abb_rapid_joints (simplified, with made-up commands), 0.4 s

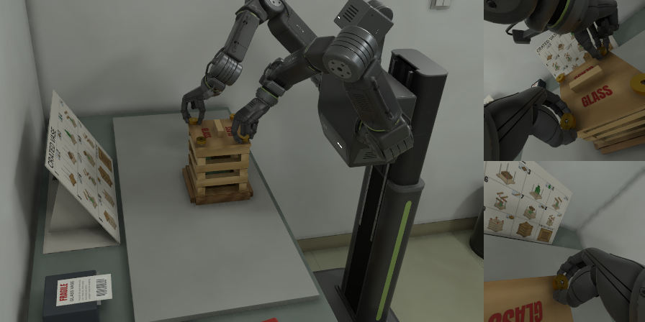R joints 140 13 -133 102 101 -74 114, 525 -103 1053, -1 0 -100, 73 -69 -1, 20, tips 10 22 105, 21 55 106, 5 54 105, -9 35 47, -18 35 42. L joints 149 13 -121 126 97 -66 116, 403 21 1055, 0 0 -100, -97 -25 0, 25, tips 12 -20 104, 20 -58 106, 5 -58 106, -8 -34 56, -18 -33 50. Torso joints 667. Base. Camera 770 1274 1788, -24 -82 -53, -97 25 5
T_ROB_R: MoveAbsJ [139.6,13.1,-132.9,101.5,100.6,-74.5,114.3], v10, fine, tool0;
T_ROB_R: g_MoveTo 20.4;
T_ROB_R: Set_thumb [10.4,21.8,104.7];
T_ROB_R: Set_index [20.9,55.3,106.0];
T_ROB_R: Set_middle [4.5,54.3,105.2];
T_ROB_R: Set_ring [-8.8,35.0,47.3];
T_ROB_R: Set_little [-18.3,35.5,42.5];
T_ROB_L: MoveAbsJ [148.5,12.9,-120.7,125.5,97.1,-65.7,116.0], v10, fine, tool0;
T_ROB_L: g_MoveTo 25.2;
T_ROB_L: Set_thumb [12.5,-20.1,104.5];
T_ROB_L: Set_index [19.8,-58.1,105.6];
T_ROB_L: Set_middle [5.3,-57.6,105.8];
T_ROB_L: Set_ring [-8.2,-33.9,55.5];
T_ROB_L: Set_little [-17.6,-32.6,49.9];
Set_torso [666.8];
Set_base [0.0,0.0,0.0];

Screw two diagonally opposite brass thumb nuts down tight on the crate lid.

T_ROB_R: MoveAbsJ [139.2,26.5,-129.7,110.4,88.6,-60.0,87.4], v150, fine, tool0;
T_ROB_R: g_MoveTo 29.0;
T_ROB_R: Set_thumb [10.6,16.8,104.7];
T_ROB_R: Set_index [21.1,61.6,105.9];
T_ROB_R: Set_middle [4.5,59.7,105.2];
T_ROB_R: Set_ring [-8.5,34.7,47.7];
T_ROB_R: Set_little [-18.0,35.5,42.3];
T_ROB_L: MoveAbsJ [147.4,17.5,-120.6,128.2,91.8,-60.8,106.8], v50, fine, tool0;
T_ROB_L: g_MoveTo 7.4;
T_ROB_L: Set_thumb [13.0,-26.4,103.3];
T_ROB_L: Set_index [19.4,-53.5,104.9];
T_ROB_L: Set_middle [5.3,-52.7,104.1];
T_ROB_L: Set_ring [-8.2,-34.0,54.9];
T_ROB_L: Set_little [-17.6,-33.3,49.7];
Set_base [0.2,0.1,0.0];
